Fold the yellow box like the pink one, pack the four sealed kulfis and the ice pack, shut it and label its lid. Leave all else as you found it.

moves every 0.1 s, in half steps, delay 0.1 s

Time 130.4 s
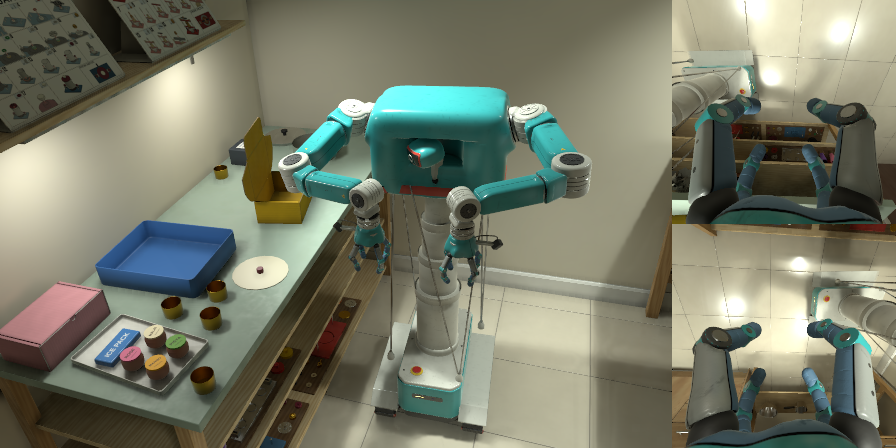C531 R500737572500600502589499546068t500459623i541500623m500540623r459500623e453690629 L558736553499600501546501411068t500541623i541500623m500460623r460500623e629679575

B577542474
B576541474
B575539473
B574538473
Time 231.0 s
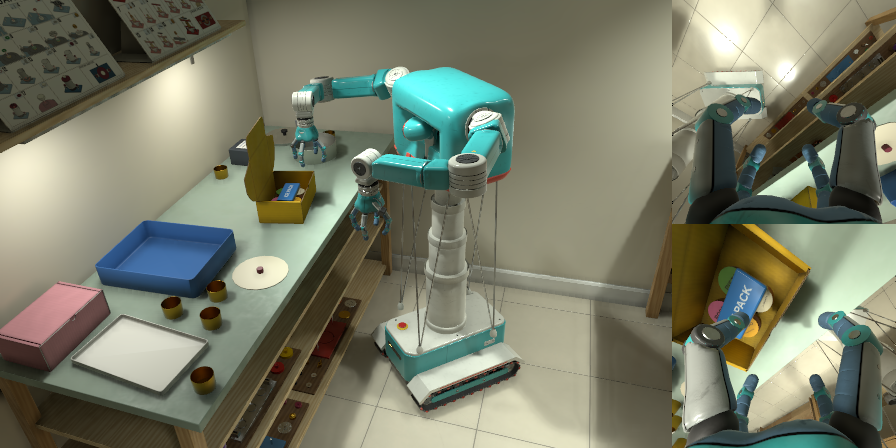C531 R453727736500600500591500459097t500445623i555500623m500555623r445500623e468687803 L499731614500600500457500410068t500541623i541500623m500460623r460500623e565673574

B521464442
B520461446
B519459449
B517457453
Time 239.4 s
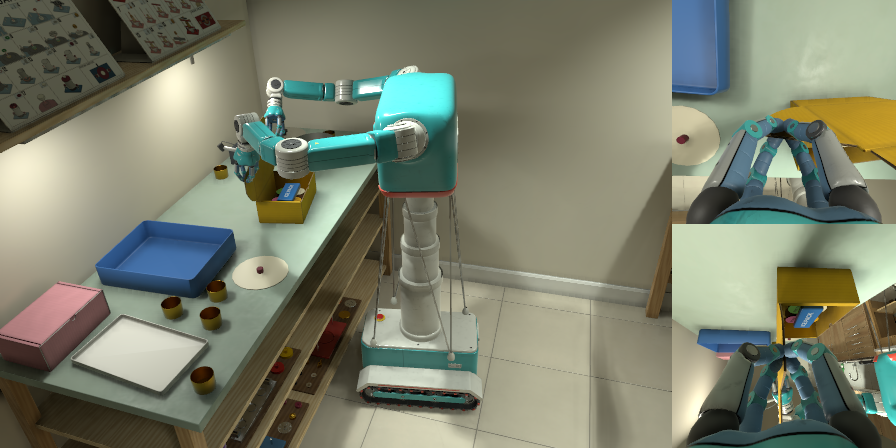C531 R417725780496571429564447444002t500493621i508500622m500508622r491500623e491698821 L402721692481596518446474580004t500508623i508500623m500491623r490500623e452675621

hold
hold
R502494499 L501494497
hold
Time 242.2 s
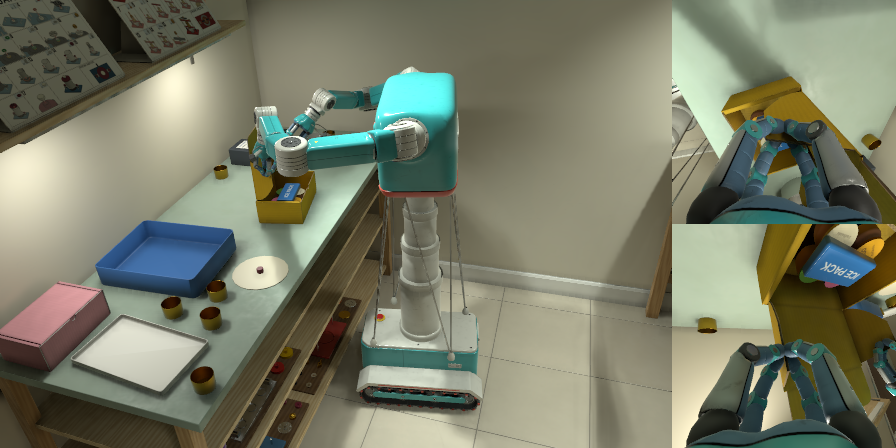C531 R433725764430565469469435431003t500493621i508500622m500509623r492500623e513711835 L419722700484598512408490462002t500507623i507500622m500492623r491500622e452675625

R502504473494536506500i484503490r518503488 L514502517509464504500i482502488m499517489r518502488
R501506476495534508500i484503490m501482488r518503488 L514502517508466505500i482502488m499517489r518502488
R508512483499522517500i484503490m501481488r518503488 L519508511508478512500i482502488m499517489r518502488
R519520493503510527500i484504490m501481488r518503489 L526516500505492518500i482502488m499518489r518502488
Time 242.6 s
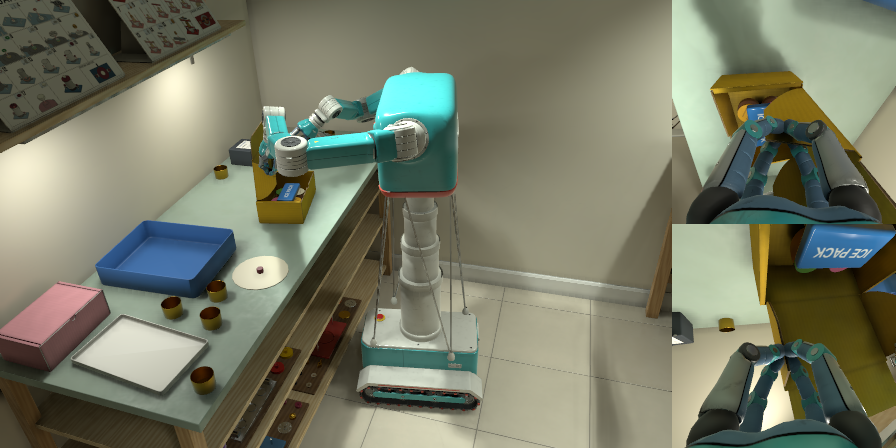C531 R434726759421560485459430441003t500493621i508500622m500510623r492500623e509720826 L421722704478596514421491439002t500507623i507500622m500492623r491500622e451675626

R524526497504504533500i484504490m501481488r518504489 L532520494505498523500i482502489m499518489r518502488
R524528497505500537500i484504490m501481488r517504489 L532524494505500523500i482502489m499518489r518502488
R523530495506500539500i484504490m501481488r517504489e563544502 L530528495505502523500i482502489m499518489r518502488
R522530498508498538500i484504490m501481488r517504489e564540500 L529530493503504524500i482502488m499518489r518502488
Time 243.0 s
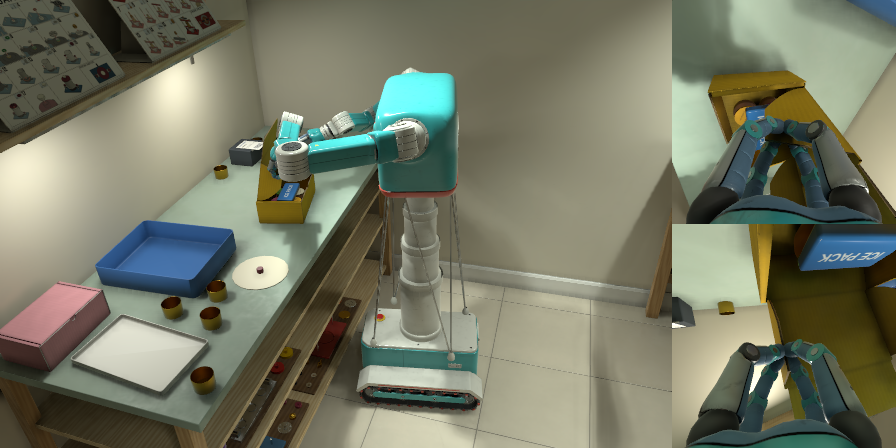C531 R439732758409539489475425439003t500493621i508500622m500510623r493500623e518729825 L427727703462591517425480437002t500507623i507500622m500491623r491500622e452677622

R517530501508496535500i484504489m501481487r517504488e565536498 L526530493502506522500i482502489m499518489r518502488
R514528500507494533500t500510494i484504489m501481487r517504488e563530498 L521530492501506521500i482502489m499518489r518502488
R513524501507494529500i484504490m501481487r517504488e553524497 L516528492500506519500i482502488m499518488r518502488
R511520502507494526500i484504490m501480487r517504488e544518498 L513526491499506517500i482502488m499518488r518502488
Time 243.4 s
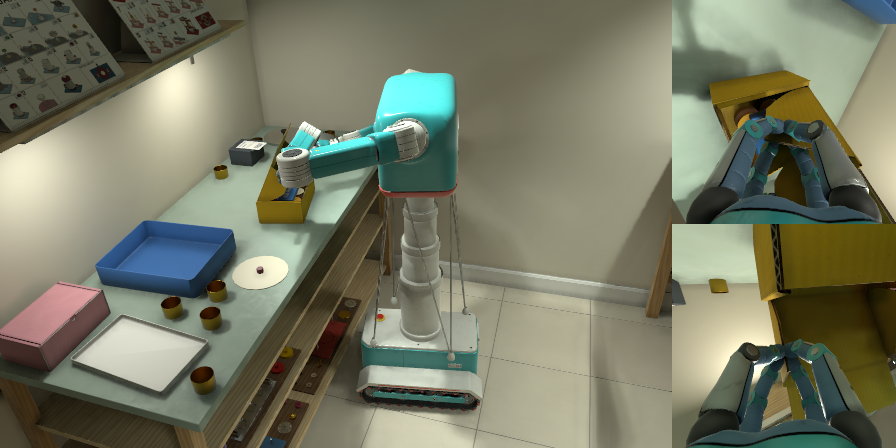C531 R443738758402516488496425434003t500493621i508500622m500510623r492500623e532737825 L432732702448583520427469440002t500506622i507500622m500491623r492500622e453681619

R507512500507494519500i484504490m501480487r517504489 L509520492498506511500i482502488m499518488r518502488
R504506502505496511500i485504491m501480487r517504489 L504514495497504507500t500488493i482502489m499518489r518502488
R502500503502498506500i485505491m501480487r518505489 L502510496i482502489m499518489r518502488
Rt500509495i485505491m501480487r518505489 Li482502489m499518489r518502488
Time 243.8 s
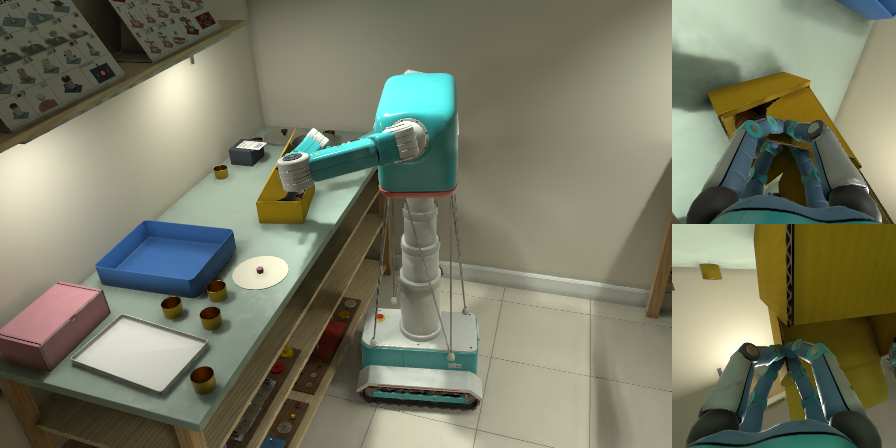C531 R444741758401506485506428430003t500493621i508500622m500510623r492500623e538739825 L434735701442579521428462442002t500506622i507500622m500491623r491500622e453684618

Ri485505491m501480487r518505489 Li482502489r519502488
Ri485505491m501480486r518505489 Li482502489r519502488
Ri485505491m501480486r517505489 L499504498i482502489r519502488
R500492500499500498500i485505491m501480486r517505489 L499500498i482502488m499519488r519502488
R499490498498502497500i485505491m501479486r517505489 L498494501501498497500i482502488m499519488r519502488
R498488497496504498500i485505491m501479486r517505489 L497492502504494495500i482502488m499519488r519502488
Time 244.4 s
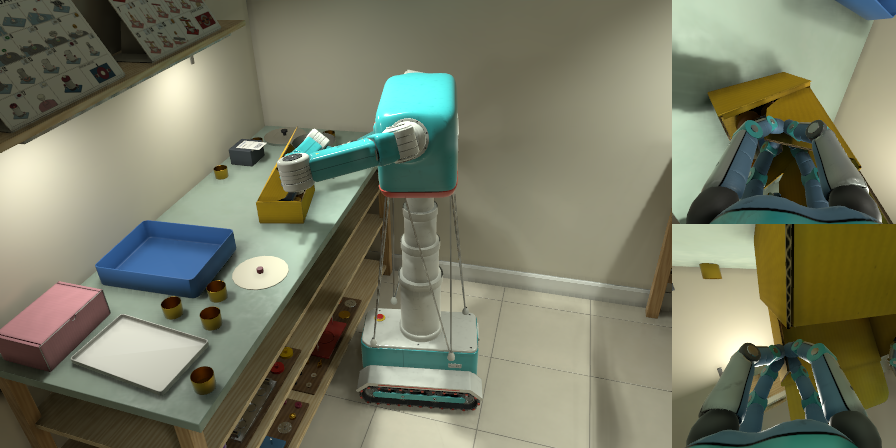C531 R444741758401506485506428431003t500494621i508500622m500510623r492500623e539739825 L434735701442579521428462442002t500506622i507500622m500491623r491500622e453684618

R497488492495506496500t500508495i484505490m501479486r517505489 L498492504506492494500i482502488m499518488r519502488
R499494491494508499500i484506490m501479486r517506489 L500496504505492497500i482502488m499518488r519502488
R501498490495508503500i484506490m501479486r517506489 L502502503506492501500i482503488r519502488
R505506492496504509500i484506490m501479486r517506489 L507508500503494505500i482503488m499518489r519503488
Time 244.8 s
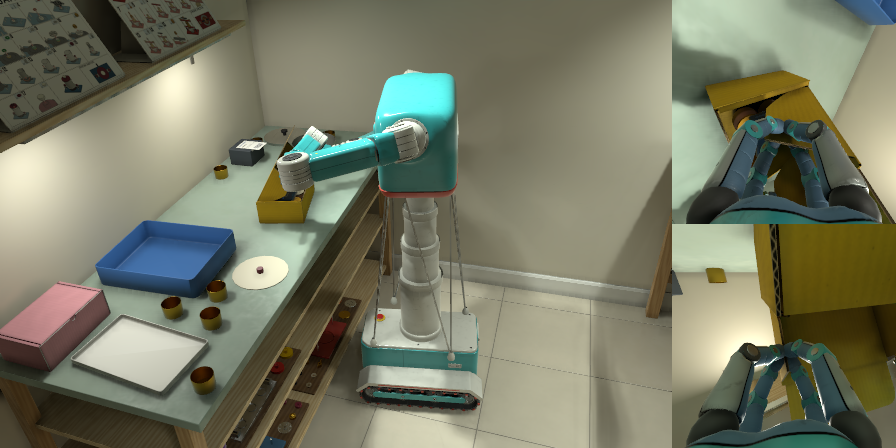C531 R443740757401508490500426433003t500493621i508500622m500510623r492500623e537741822 L433734702443580521430466438002t500507622i507500622m500491623r491500622e453684619

R507510496500500512500i484506490m501479486r517506489 L509510499503498508500i482503488m499518489r519503488
R506510498502498511500i484506490m501479485r517506489 L509512499501502509500i482503488m499518489r519503488
R504506500502496511500i484506490m501479485r517506489 L508508497501504509500i482503488r519503488
R504504502504494507500i484506490m501479485r517506489 L504506495497506507500i482503488m499519488r519503488e501498497
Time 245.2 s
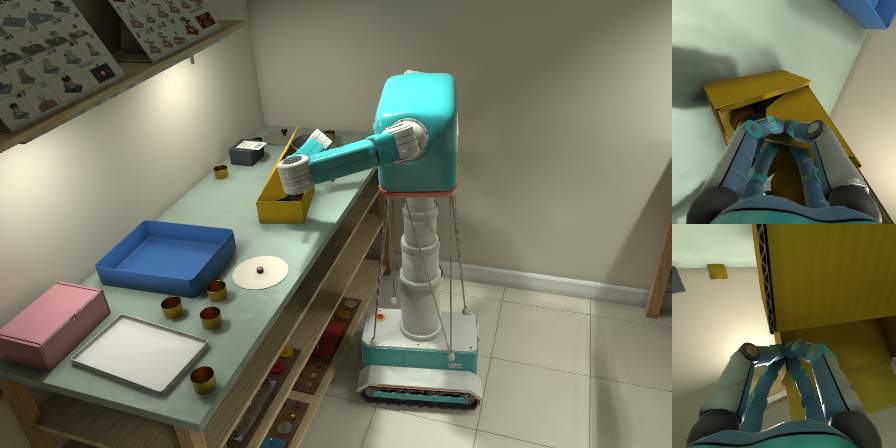C531 R444742756400502492504426433003t500493621i508500622m500509623r492500623e540744819 L434735702438576521433464435002t500507622i507500622m500491623r491500623e453687619

R503500505507492503500i485506491m501479485r517506489 L503504493495508503500i482503488m499519488r519503488
Rt500508496i484506490m501479485r517506489 L501500494i482503488m499519488r519503488
R503496501i484506490m501479485r517506489 Li482503488m499519488r519503487
Ri484506490m501479485r517507489 Li482503488m499519488r519503487
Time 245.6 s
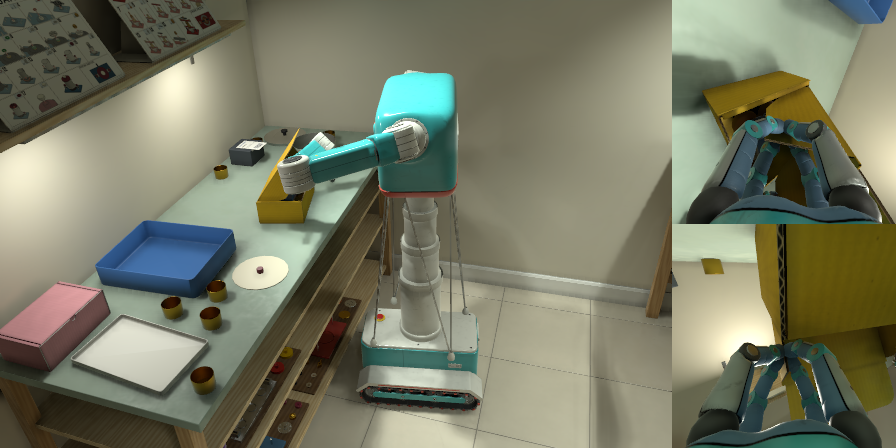C531 R444743757401500488508428431003t500493621i508500622m500509623r492500623e541743821 L435736701437574522432460439002t500507622i507500622m500491623r491500623e454686619

Ri484506490m501479485r517507489 Li482503488m499519488r519503487
Ri484506490m501479485r517507489 Lt500491495i486502491m499514492r515502491
Ri484506490m501479485r517507489 Lt500497498i495501497m500505497r505501497
Ri484506490m501479485r517507489 L500498500t500501500i501500500m500499500r499500500
Ri484506490m502479485r516507489 Lt500502500i502500500m500498500r498500500
Ri484506490m502479484r516507489 Lt500503500i503500500m500497500r497500500
Ri484506490m502479484r516507489 Lt500504500i504500500m500496500r496500500
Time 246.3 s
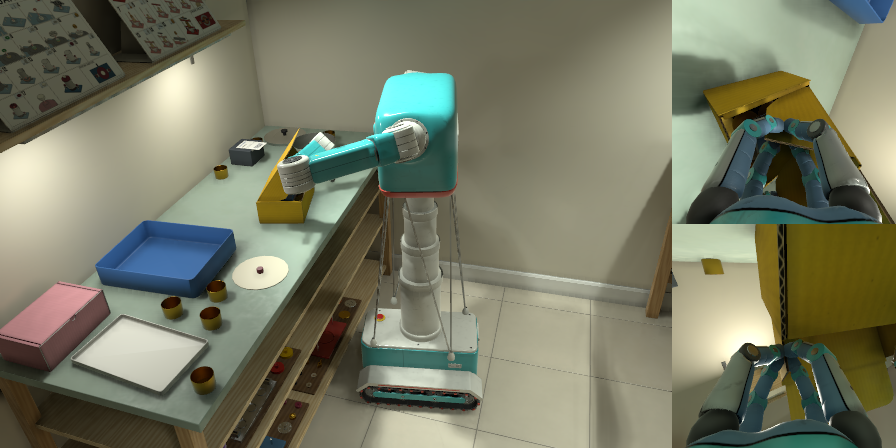C531 R444743757401500488508428431003t500493621i508500622m500509623r492500623e541743821 L435736701437574522432461439006t500509623i509500623m500490624r489500623e454686619

Ri484506490m502479484r516507489 Lt500513500i513500500m500487499r487500500
Ri484506490m502479485r516507489 Lt500518499i518500500m500487499r487500500
Ri484506490m502479485r516507489 Lt500513500m500490500
Ri484506491m502479485r516507490 Lt500504500i506500500r495500500
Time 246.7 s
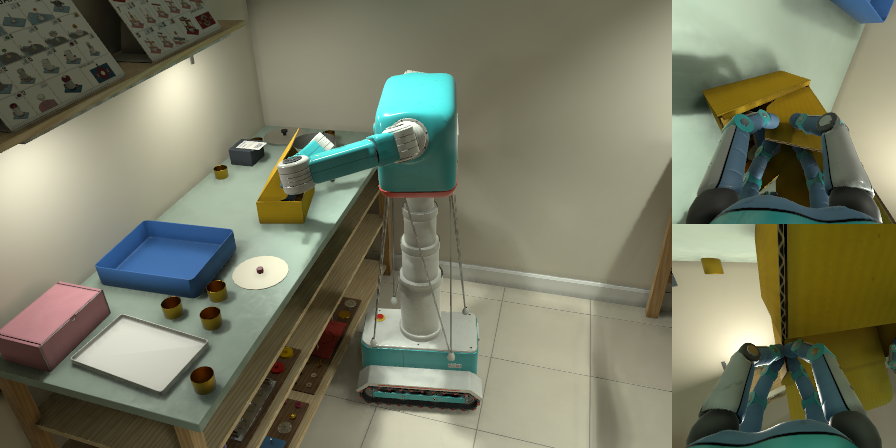C531 R444743757401500488508428431003t500493621i508500622m500509623r492500623e541743821 L434736701437574522431461439027t500521623i520500622m500480623r480500623e454686619

Ri484506491m502479485r516507490 L503492498497500499500i500500501
Ri484506491m502479485r516507490 L518474498497498495500
Ri485506491m502479485r516507490 L533454493496498490500
Ri486506491m502478485r516507490 L534448471494498483500
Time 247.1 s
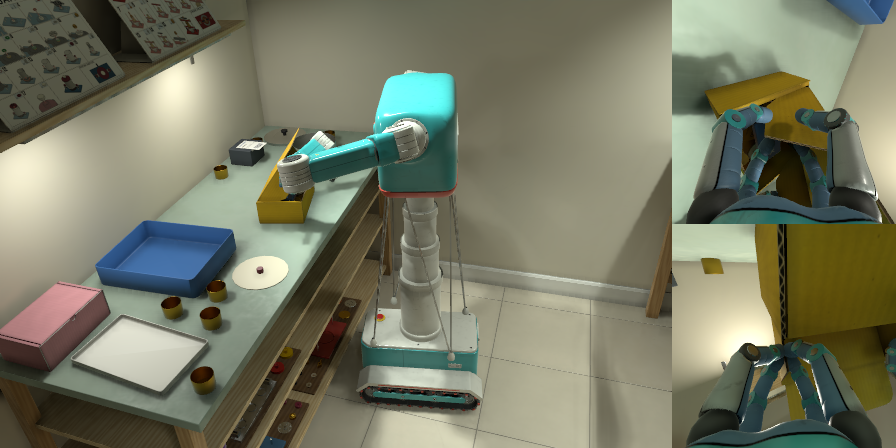C531 R444743757401500488508428431003t500493621i508500622m500509623r492500623e541743821 L436734701438576521431461439036t500525623i526500623m500475623r475500623e453685619

Ri485506491m502478485r516507490 L520452447492496477500
Ri485506491m502478485r516507490 L491452434486492471500e515446450
Ri485506491m502478485r516507490e503498498 L466446436482490471500e516440461
Ri485506491m502478485r516507490 L452430462485492476500e509442485
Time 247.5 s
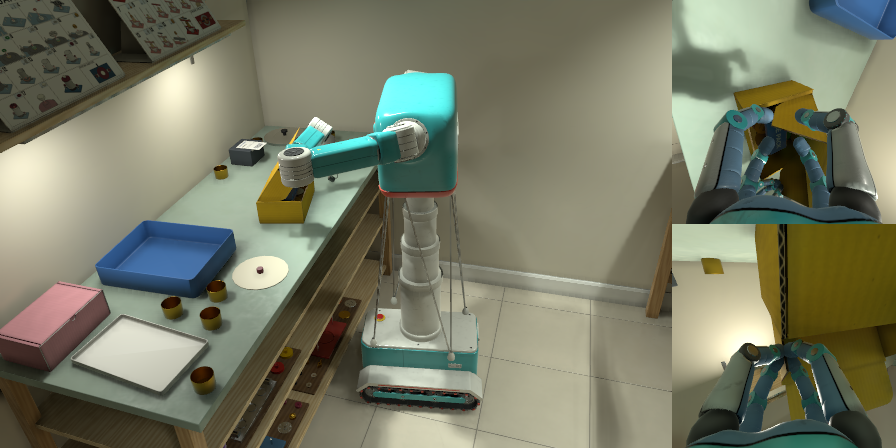C531 R444743757401500488508428431003t500493622i508500622m500509623r492500623e541742821 L439725691451586514427468439036t500525623i525500623m500475623r475500623e455676612

Ri485506491m502478485r516507490 L448418488491494482500
Ri485506490m502478484r516507490 L448412515495496489500
Ri485506491m502478484r516507490 L454418536497500492500
Ri485506491m502478484r516507490 L470438564498500494500
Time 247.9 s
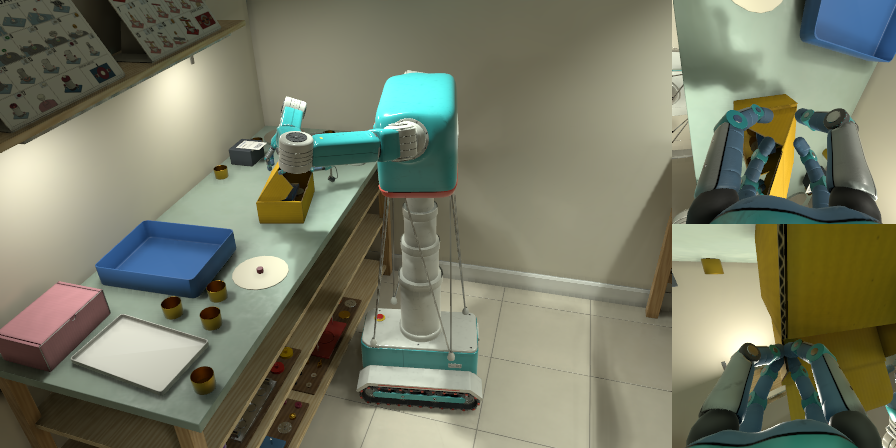C531 R444743757401500488508428431003t500493622i508500622m500509623r492500623e541743821 L429708688463593505426474438036t500525623i525500623m500475623r475500623e456665613

Ri485506490m502478484r516507490 L484460586
Ri485506491m502478484r516507490 L495480600
Ri485506490m502478484r516507490 L501490602
Ri485506490m502478484r516507490 L503492600
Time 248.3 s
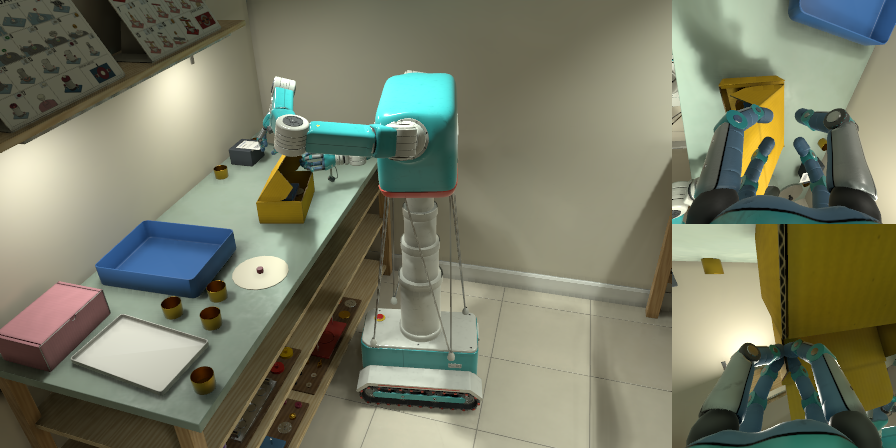C531 R444743757401500488508428431003t500493622i508500622m500509623r492500623e541743821 L424699705466594504425475438036t500525623i525500623m500475623r475500623e452660631

Ri485506490m502478484r516507490 L503492598
Ri484506490m502478484r516507490 L504494581
Ri484506490m502478484r516507490 L503496557
Rt501508495i484506490m502478484r516507490 L503496527
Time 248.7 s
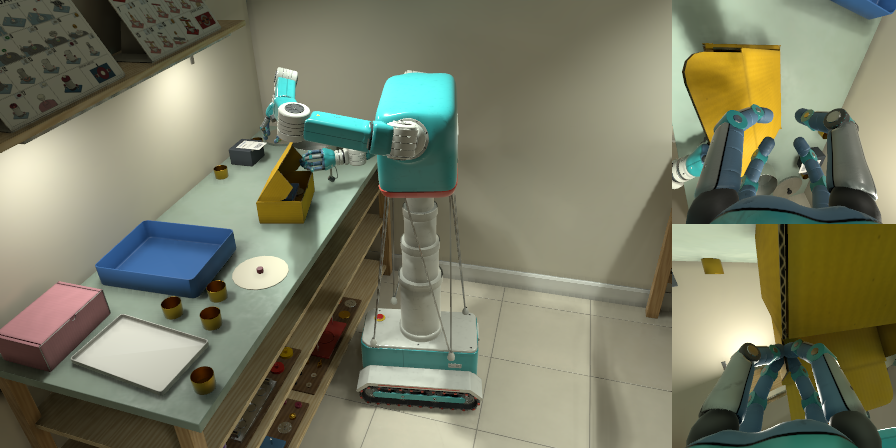C531 R444743757401500488508428431003t500493622i508500622m500509623r492500623e541743821 L425698723466594504425475438036t500525623i525500623m500475623r475500623e453659651

Ri485506491m502478484r516507491 L503496508
Ri485506491m502478484r516507491
Ri485506491m502478484r516507491
Ri484506490m502478483r516507490 Lt500505500i505500500m500495500r495500500
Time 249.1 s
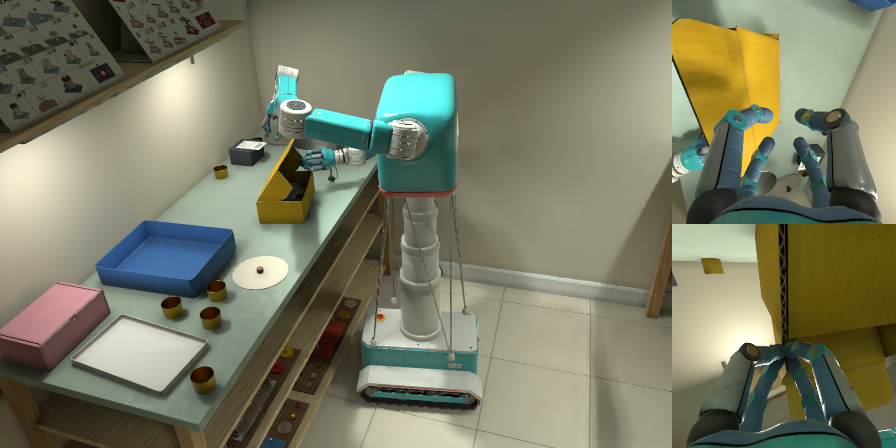C531 R444743757401500488508428431003t500493621i508500622m500509623r492500623e541743821 L425698729465594504426475438036t500525623i525500623m500475623r475500623e454659655

Ri484506490m502478483r515507490 L507498500502500499500t500513500i513500500m500486500r487500500
Ri484506490m502478483r515507490 L513498501t500520500i521500500m500479500r479500500
Ri485506491m502478484r515507491 L515500502t500524500i525500500m500475500r475500500
Ri485506491m502478484r515507491 L514504500499502498500t500526500i527500499m500473499r473500500
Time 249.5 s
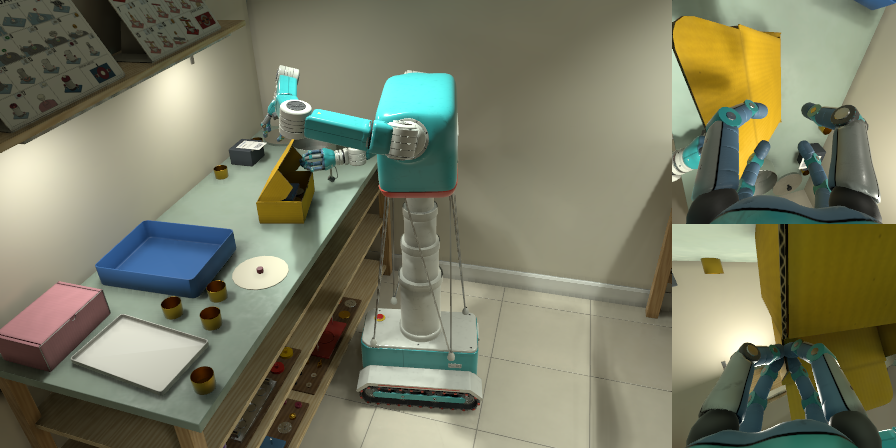C531 R444743757401500488508428431003t500493621i508500622m500509623r492500623e541743821 L426698729466594505425476438060t500538623i536500624m500464623r464500623e454659655

Ri485506491m502478484r515507491 L513506499t500527500i528500499m500472499r472500500
Ri484506491m502478484r515507491 L515508498t500517500i521500499m500479499r480500499
Rt501508496i484506491m502478484r515507491 L519514497500498493500r489500499
Rt501508496i485506491m502478484r515507491 L524524497499500484500t500503500
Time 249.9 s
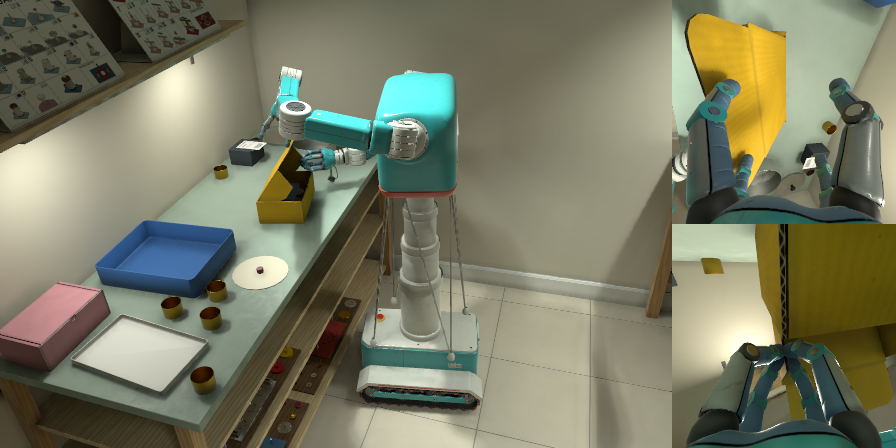C531 R444743757401500488508428431003t500493621i508500622m500509623r492500623e541743821 L429700729466594505425476439125t500570624i569500623m500431623r431500624e453660654

Ri485506491m502478484r515507491 L525532498497500481500
Rt501508495i485506490m502478483r515507490 L524536497497500481500
Rt501508495i484506490m502478484r515507491 L521540499498500482500i502500499m500497499
Rt501508495i484506490m502478484r515507491 L516544499498502482500i502500499
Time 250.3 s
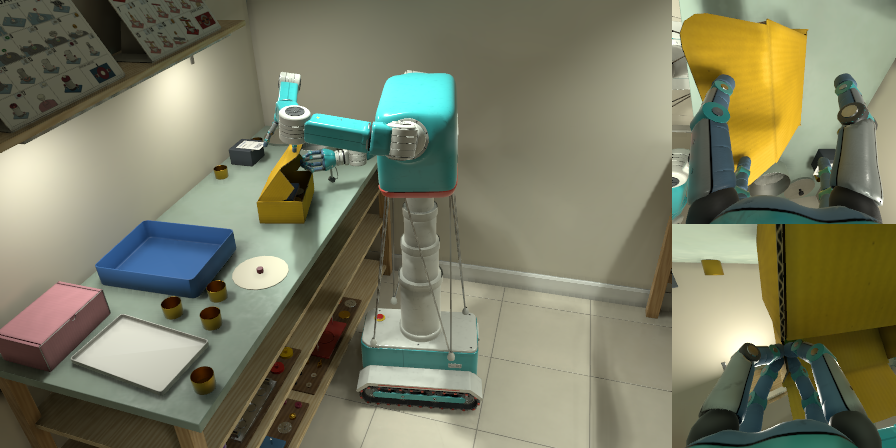C531 R445743757401500488508428431003t500493622i508500622m500509623r492500622e542743821 L434706728479598503423485438126t500573623i572500624m500429624r427500623e453664654

Rt501508495i484506490m502478483r515507491 L512546500497502481500i502500499
Rt501508495i484506490m502478483r515507491 L507546500497500481500m500496499
Rt501508495i484506490m502478484r515507491 L500548500498500482500
Ri484506490m502478484r515507492 L496548500498500482500i502500500
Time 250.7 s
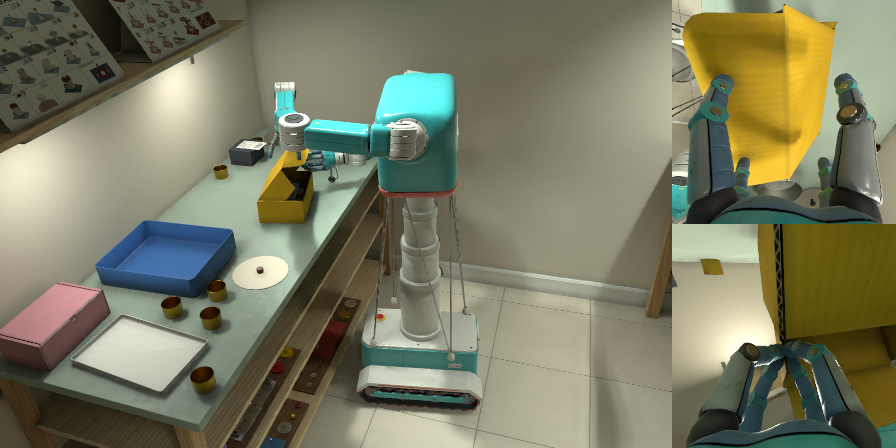C531 R444743757401500488508428431003t500493621i508500622m500509622r492500622e542743821 L436715728493600501421495439126t500573623i573500623m500426623r427500623e452670656

Rt501508495i484506490m502478484r515507491 L491548501497500481500
Rt501508495i485506490m502478483r515507491 L490544499498500482500m500502500
Ri485506490m502478483r515507491 L493528500501500490500i498500501m500502501
Rt501508496i485506491m502478484r515507492 L497510499501500497500i497500501m500503501
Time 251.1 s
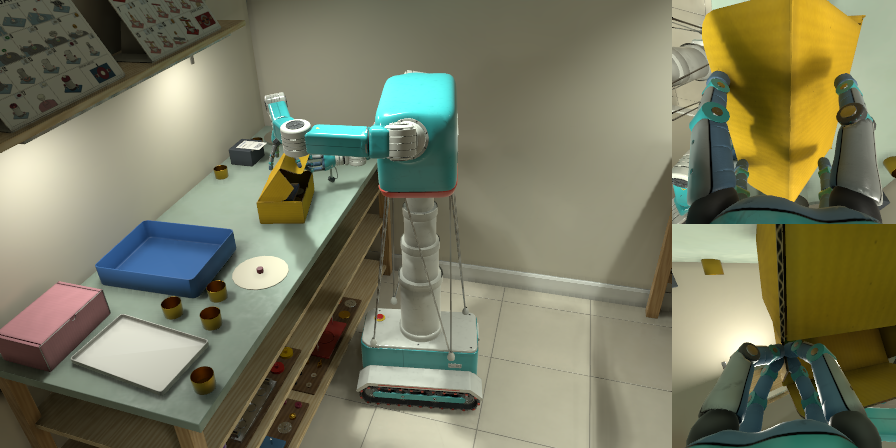C531 R444743757401500488508428431003t500493621i508500622m500509623r492500623e541743821 L435724728506600499421505439126t500573623i576500622m500424622r427500623e453676659

Ri484506490m502478483r515507491 Li496500501
Rt501508496i484506490m502478484r515507491 Li495500502m500504502
Rt501506497i488504493m502482489r511505494 Li495500502
Rt500502499i496502498m501494497r504502498 Li494500502m500504501
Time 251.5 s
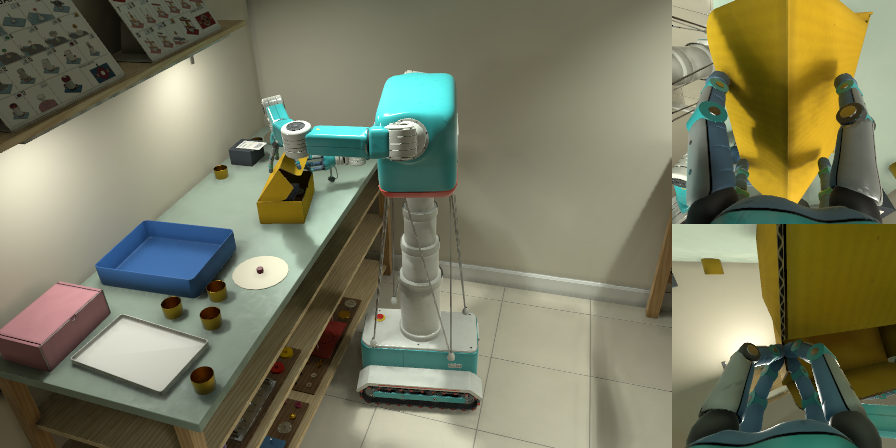C531 R444743757401500488508428431003t500493621i508500622m500509623r492500623e541743821 L434726728510599499421508439126t500573623i576500622m500425622r427500623e453677660

Rt500499500i501500500m500501500r499500500 Li494500502m500505501
Rt500498500i502500500m500502500r498500500 Li494500502m500504501
R502496499t500497500i503500500m500503500r497500500 L499500498
Rt500496500i504500500m500504500r496500500 Li494500503m500503502
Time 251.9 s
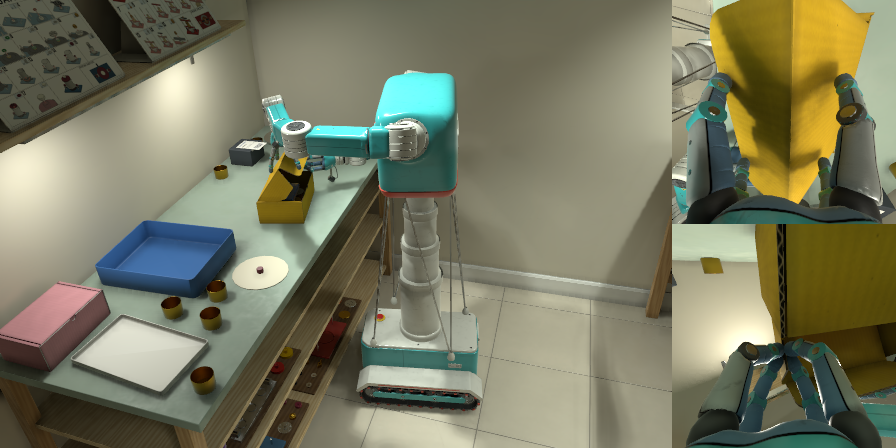C531 R444742757401499488509428431007t500491622i510500622m500511623r491500623e541743821 L434726728510599499421507439126t500573623i574500622m500427623r427500623e453677660

Rt500490500i508500500m500508499r489500499
Rt500489501m500507500r491500500
Rt500494501i506500501
Lm500503501
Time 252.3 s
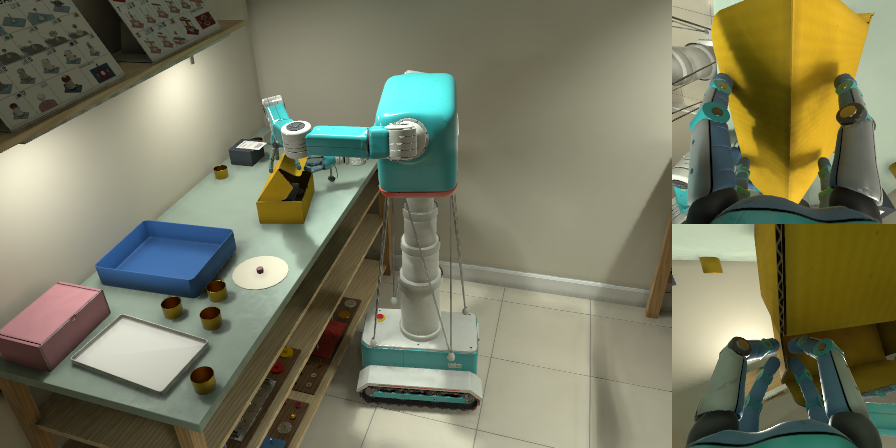C531 R444742757401499488509428431022t500482622i516500622m500517623r483500622e541743821 L434726728510600499421507439126t500573624i573500623m500427623r427500623e453677660

R504498500
R521498499
R539496499
R553496497e536498508
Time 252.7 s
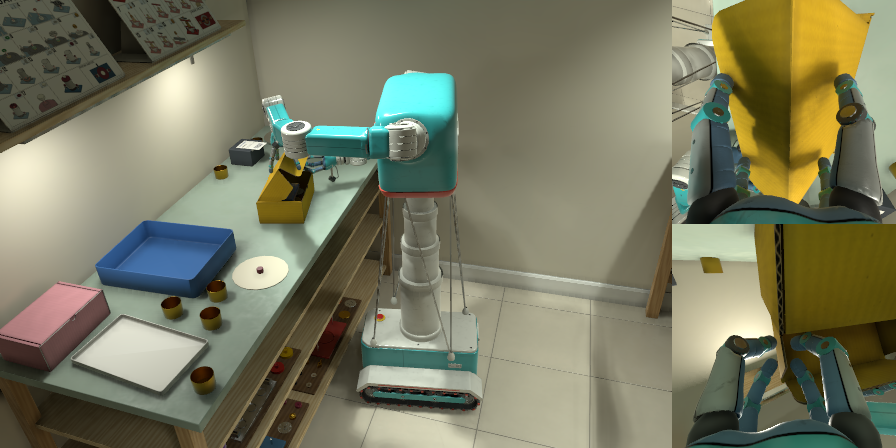C531 R446742757401499488509428431026t500480623i519500623m500520623r480500623e543743822 L434726728510600499421507439126t500573624i573500623m500428624r427500623e453677660

R556494495e539498508
R549494495e535500506
R536496496
R519498500 Lm500502500
